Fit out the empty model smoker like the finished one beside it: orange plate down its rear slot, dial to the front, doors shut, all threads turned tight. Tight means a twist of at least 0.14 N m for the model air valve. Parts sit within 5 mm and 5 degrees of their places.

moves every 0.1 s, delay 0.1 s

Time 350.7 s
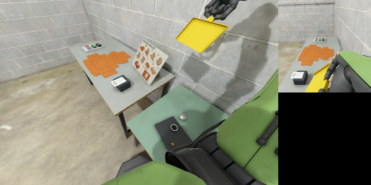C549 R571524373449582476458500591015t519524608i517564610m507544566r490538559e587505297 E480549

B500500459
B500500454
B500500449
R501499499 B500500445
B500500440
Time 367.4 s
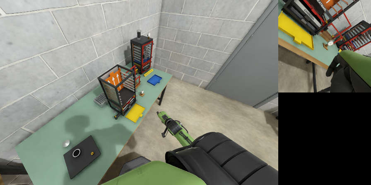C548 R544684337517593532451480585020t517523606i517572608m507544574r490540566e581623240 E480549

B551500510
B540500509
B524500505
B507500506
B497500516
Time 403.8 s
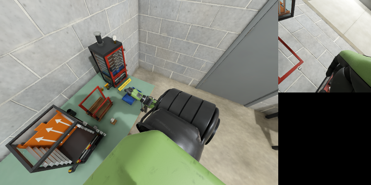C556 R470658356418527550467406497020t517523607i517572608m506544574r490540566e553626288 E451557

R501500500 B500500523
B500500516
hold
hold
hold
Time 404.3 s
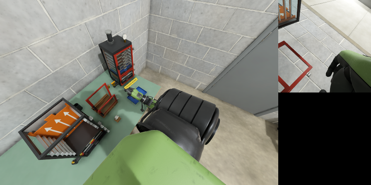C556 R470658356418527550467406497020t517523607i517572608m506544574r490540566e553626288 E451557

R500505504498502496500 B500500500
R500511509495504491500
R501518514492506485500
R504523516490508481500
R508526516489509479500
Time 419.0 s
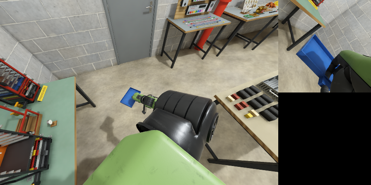C556 R493681350503593538414483548005t516532607i519560609m506544566r490537559e572617284 E451557

B500500547
B500500555
B500500562
R499499499 B500500568
B500500574
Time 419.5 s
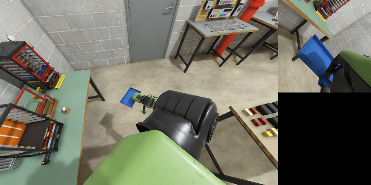C556 R493681350503593538414483548005t516532607i519560609m506544566r490537559e572617284 E451557

R499500500 B500500578
B500500583
R499499500 B500500585
R499499500 B500500587
R499499500 B500500587
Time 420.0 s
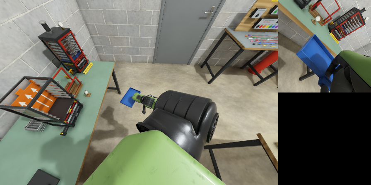C556 R493681350503593538414483548005t516532607i519560609m506544566r490537559e572617284 E451557

B500500588
B500500586
B500500584
B500500579
B500500575
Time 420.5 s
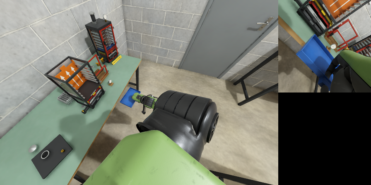C556 R493681350503593538414483548005t516532607i519560609m506544566r490537559e572617284 E451557

B500500569
B500500564
B500500556
B500500548
B500500540
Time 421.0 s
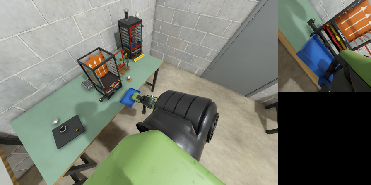C556 R493681350503593538414483548005t516532607i519560609m506544566r490537559e572617284 E451557

R501499500 B500500531
B500500522
B500500512
R501500501
hold
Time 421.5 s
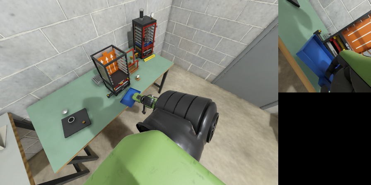C556 R493681350503593537414483548005t516532607i519560609m506544566r490537559e572617284 E451557

hold
R499499500
hold
hold
R496493505500502500500
R492485512500504500500
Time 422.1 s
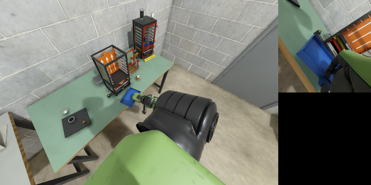C556 R493681350503593537414483549005t516532607i519560609m506544566r490537559e572617284 E451557

R487476519500507500500
R485470523500509500500
R485465524500510500500
R487465522501510500500
R491472517501508501500
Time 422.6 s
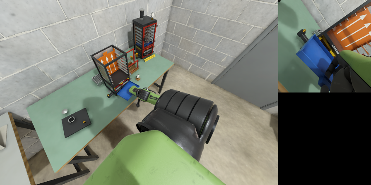C556 R487668360509593537422483560005t516532607i519560609m506544566r490537559e567618291 E451557

R494480511501506501500
R497488506
hold
R500498501500501500500
hold
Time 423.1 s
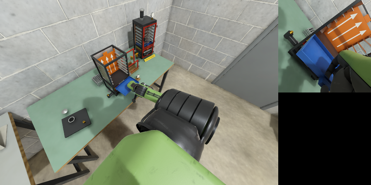C556 R485661364511592537427483566005t516532607i519560609m506544566r490537559e564618297 E451557

hold
hold
R495499505501500501500
R491498508
R492498507
R496499504
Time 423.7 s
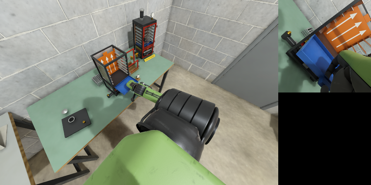C556 R482660366510592537427482566005t516532607i519560609m506544566r490537559e561619297 E451557

hold
R500499500500500501500
hold
hold
hold
R499499501
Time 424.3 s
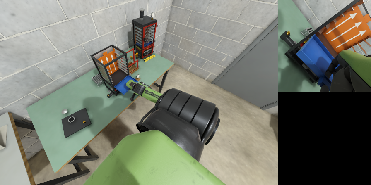C556 R482660366510592537427481566005t516532607i519560609m506544566r490537559e560620297 E451557

R499499502
R498499503
R497499503
R497499503501500500500
R498499503
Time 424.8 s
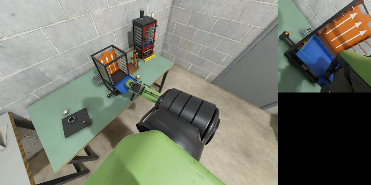C556 R481660367510592537428481566005t516532607i519560609m506544566r490537559e559621297 E451557

R500500503
R501500503
R501500503500501501500
R499499503
R498499503
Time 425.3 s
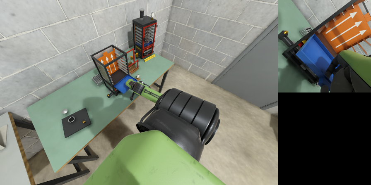C556 R481661369510592537428481567005t516532607i519560609m506544566r490537559e558621298 E451557

R497498503
R497498503
R497499503500501500500
R497499503
R497499503
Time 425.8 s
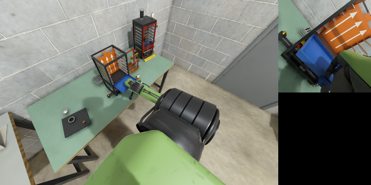C556 R479661370510592537428481567005t516532607i519560609m506544566r490537559e556622298 E451557

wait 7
R500498501
hold
hold
hold
R494500504499502501500
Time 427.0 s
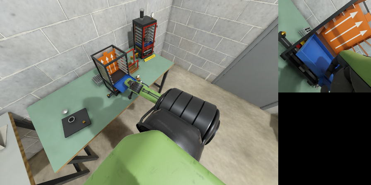C556 R479661371511592537429481567005t516532607i519560609m506544566r490537559e554622298 E451557

R488501508498503501500
R483500512498503501500
R483500513499503501500
R483499514
R483499514500502501500
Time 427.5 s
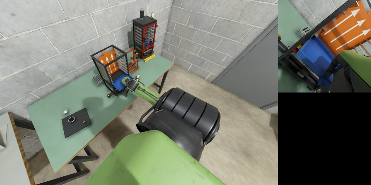C556 R472661375511593534432482571005t516532607i519560609m506544566r490537559e546625300 E451557

R483499515500501501500
R483500515
R484499515
R486499513
R492499508
